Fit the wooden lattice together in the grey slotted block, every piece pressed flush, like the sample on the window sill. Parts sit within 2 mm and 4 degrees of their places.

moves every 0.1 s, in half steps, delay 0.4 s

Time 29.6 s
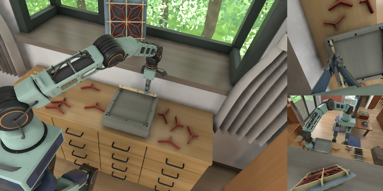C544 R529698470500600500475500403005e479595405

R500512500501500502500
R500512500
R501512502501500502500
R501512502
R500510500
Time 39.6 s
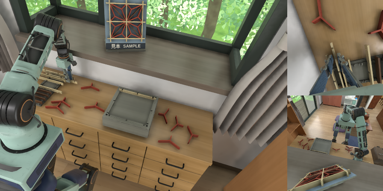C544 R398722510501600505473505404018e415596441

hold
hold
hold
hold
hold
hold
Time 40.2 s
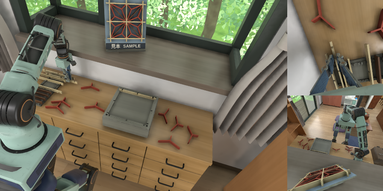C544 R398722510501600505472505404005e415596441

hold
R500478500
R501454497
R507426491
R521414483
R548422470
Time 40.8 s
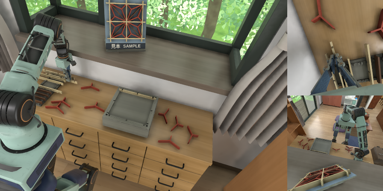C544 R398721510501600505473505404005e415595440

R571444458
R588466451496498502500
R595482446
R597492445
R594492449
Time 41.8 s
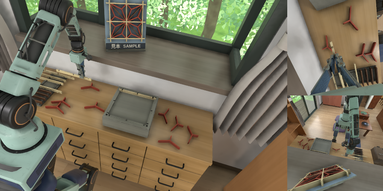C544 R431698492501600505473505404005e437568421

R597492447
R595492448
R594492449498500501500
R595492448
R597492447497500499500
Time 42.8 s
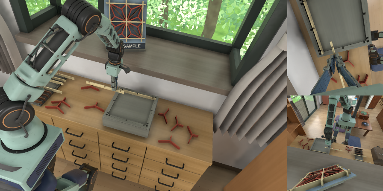C544 R485693464500600503474502404005e462564399

R592496450
R578516459500500500500
R561536469
R534542484
R511534495499500498500
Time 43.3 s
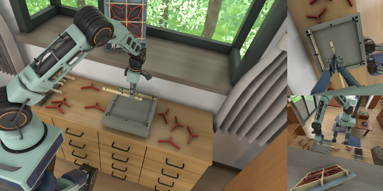C544 R512691450500600502474502404005e473568389

R500518500
R498506501
hold
hold
hold
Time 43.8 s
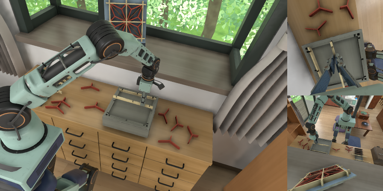C544 R523699445499600501474501404005e479575389

hold
R502500499503500501500
R502502499504500500500
R500506500
R500510500501500502500
R500512500
R500512500501500502500
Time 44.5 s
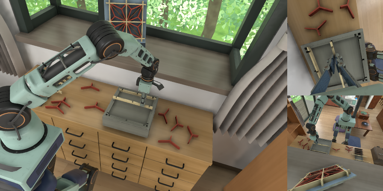C544 R523699444499600502474502404005e479575388

R500510500
R500510500
R502510499
R504508500
R504506500
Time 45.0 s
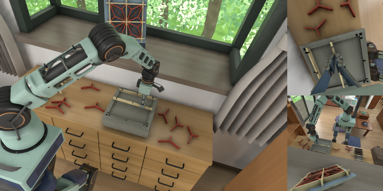C544 R523702444498600503474503404005e480577388

R502506499499500498500
R500506500500500496500
R498506501500500496500
R498506501498500496500
hold
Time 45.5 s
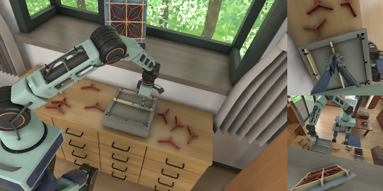C544 R523704444498600503474503404005e481579389

hold
R500500500500500500500
hold
hold
hold
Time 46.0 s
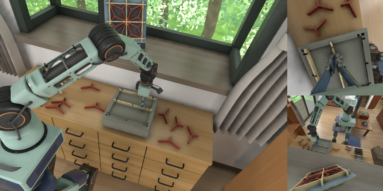C544 R523705444502600502474503404005e480578390

R500500500500500500512
hold
hold
hold
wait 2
R500480500
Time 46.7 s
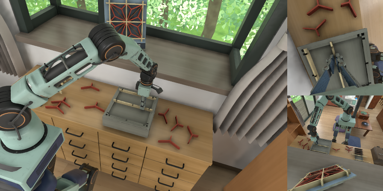C544 R523705444502600502474503404017e480578390

R494462502501500502500
R469452515
R442458528502500499500
R420476541
R409496546502500499500
R408506549504500500500
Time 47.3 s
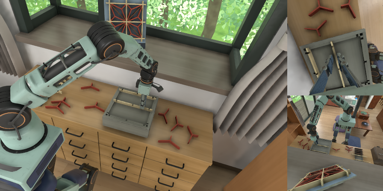C544 R522700445501600503474503404018e477573389

R404504550
R404504550502500499500
R405506552504500498500
R404506550504500500500
R404504550504500500500
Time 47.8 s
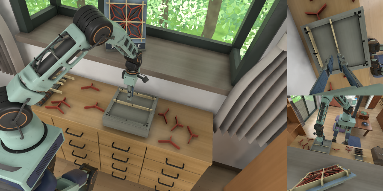C544 R499696456502600506474506404018e466565396

R405506552
R405506552503500501500
R408506550504500500500
R408504549504500498500
R404504550504500498500
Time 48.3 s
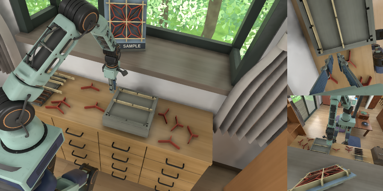C544 R472697470503600509474509404018e453563406

R406504551504500500500
R408506550504500500500
R406506549504500498500
R404504550504500498500
R404504550504500500500
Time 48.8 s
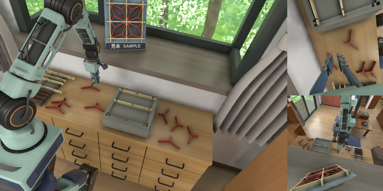C544 R445699483503599512474512404018e439564417

R405504552504500500500
R405504552504500498500
R406504551504500498500
R406504551506500500500
R404506550
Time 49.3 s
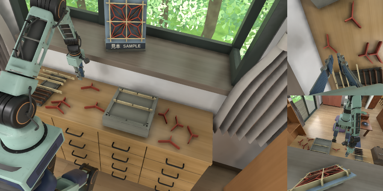C544 R419700497504599515473515405018e423568426

R402506551504500500500
R406512551506500500500
R415522550
R438544543
R464560534
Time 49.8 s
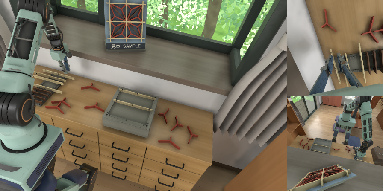C544 R393701510505598518473518405018e407577433

R488554522
R498536512
R502516504
R501506502502500499500
R500500500502500499500
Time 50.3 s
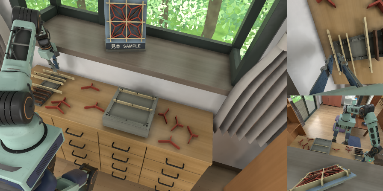C544 R375712521505598519473520406018e397594439

R499500498
hold
hold
R502512504
R502522506
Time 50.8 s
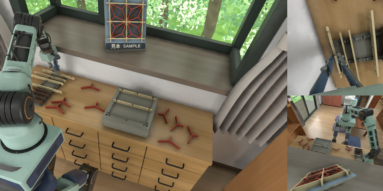C544 R375715522505598521473521406018e396596440

R502528506
R500524506
R500518504
R499512503
R501504502
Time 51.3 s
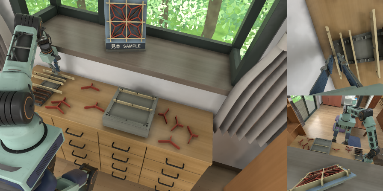C544 R376718523505598520474521406018e396599441

hold
R500500500500500500482
R500500500
hold
hold
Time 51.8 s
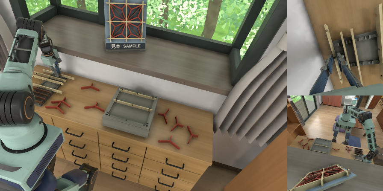C544 R376722523505598521474521406018e396602441

hold
hold
hold
hold
R498480496
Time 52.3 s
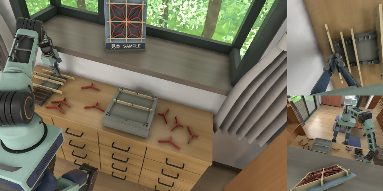C544 R376722523505598520474521406005e396602441

R498456490
R502430480
R513420469498500501500
R536426455
R556444442494500500500
R573464436
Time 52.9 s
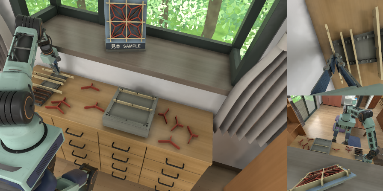C544 R376715522505598521474522406005e397593439

R581484434494500500500
R587492432494500502500
R586492435494500502500
R586492435494500500500
R585494433494500500500
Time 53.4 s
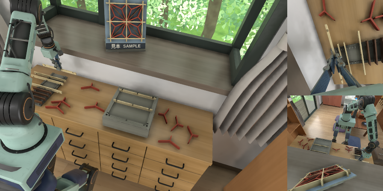C544 R389700508505598519474520406005e408572430

R582494436494500500500
R584494435494500500500
R584492435
R583492434496500502500
R583492434494500502500
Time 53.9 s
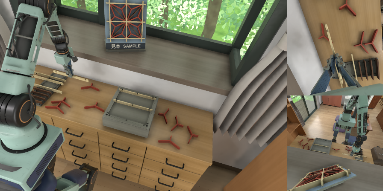C544 R413698490503599515474516405005e423562421

R586494435494500500500
R586492435494500500500
R585492433
R583492434494500502500
R584492435
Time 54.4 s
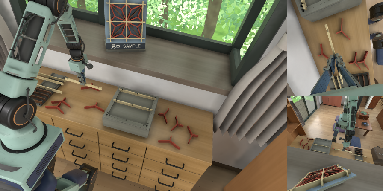C544 R436696473502599512473512404005e437556409

R584492435494500502500
R582492436
R586494435496500500500
R583494434496500500500
R582492436494500500500
